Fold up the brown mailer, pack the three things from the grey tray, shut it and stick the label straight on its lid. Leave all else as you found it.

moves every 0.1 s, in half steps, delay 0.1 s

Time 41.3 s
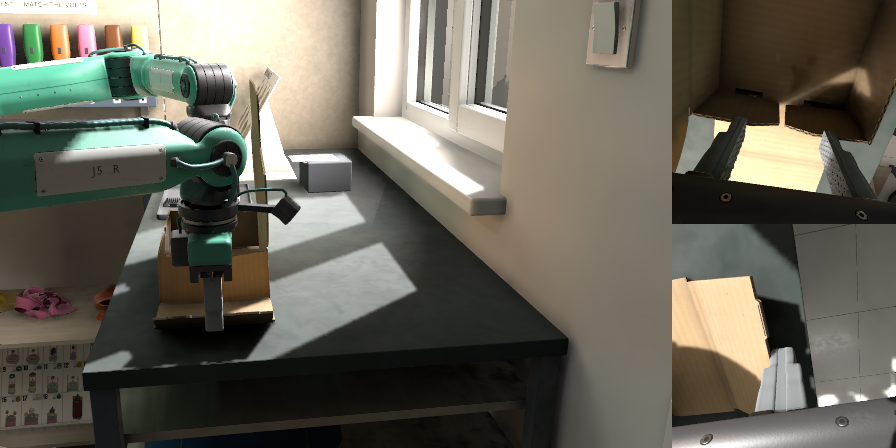C516 R465585436500600504517504401000e394527376 L447576538499600499401499483066e392522612

R496480534520500504500
R493488539524500503500
R492496545528500503500e498506498
R493506543530500506500
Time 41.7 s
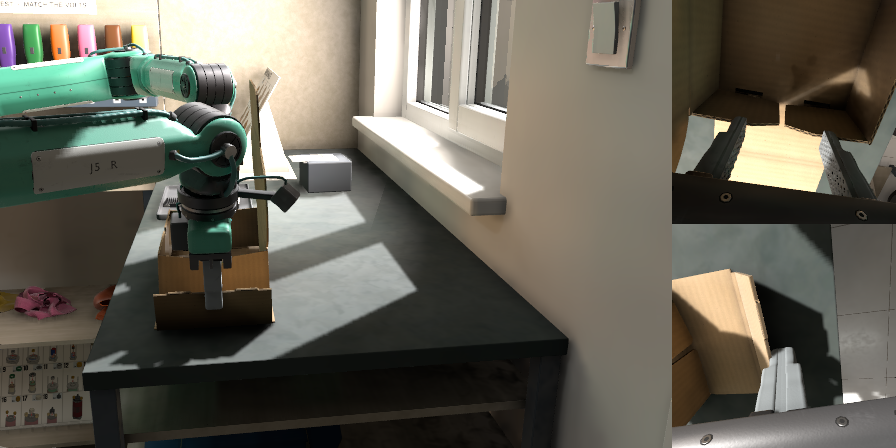C516 R464581443497598519516519403000e393527375 L447576538499600499401499483066e392522612

R496514536530500506500
R497532526526500505500
R498546518518500502500
R498542514
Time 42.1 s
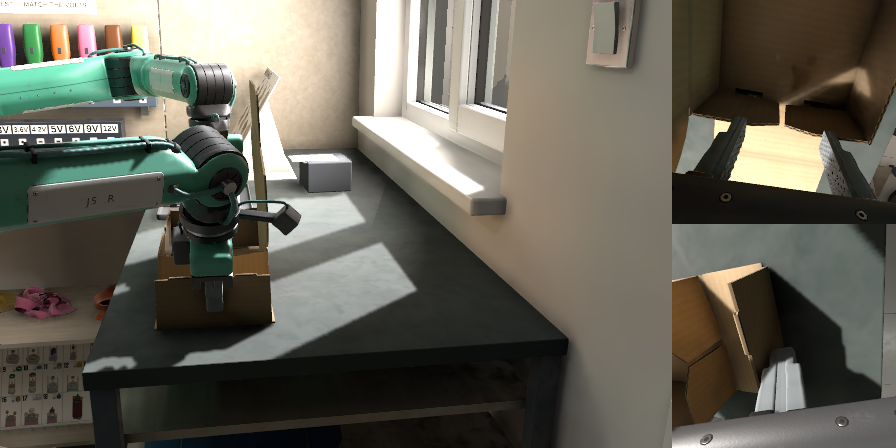C516 R463586450494592538515539409000e392531374 L447576538499600499401499483066e392522612

R497528512
R496502514
R496478516
R495462522
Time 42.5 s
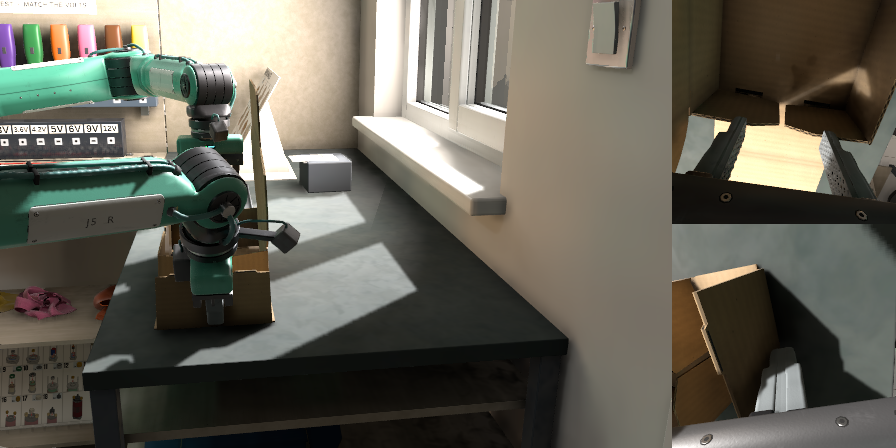C516 R463589451494592540515540410000e392534374 L447576538499600499401499483066e392522612

R495456526
R494456534498498500500e516480516
R493454539492498499500e521470523
R492456545482500498500
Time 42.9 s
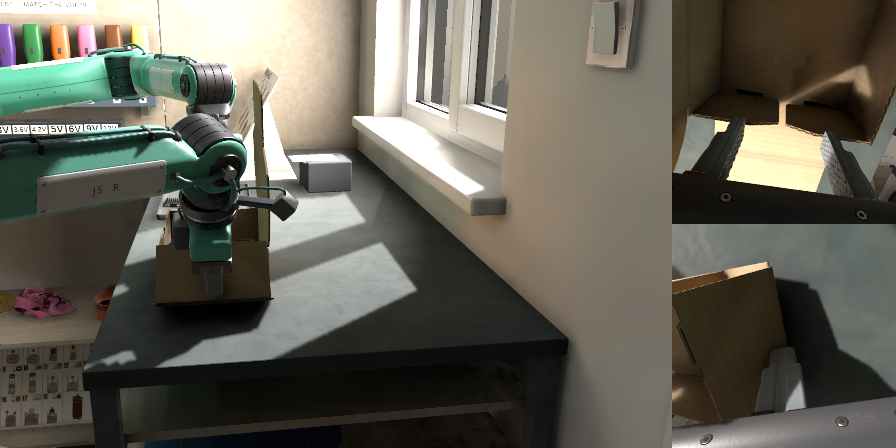C516 R462580456494592538516539409000e393530375 L447576537499600499401499483067e392522612

R492462549472500497500
R492470553468500494500
R491476557468500494540
R489488555472500495540
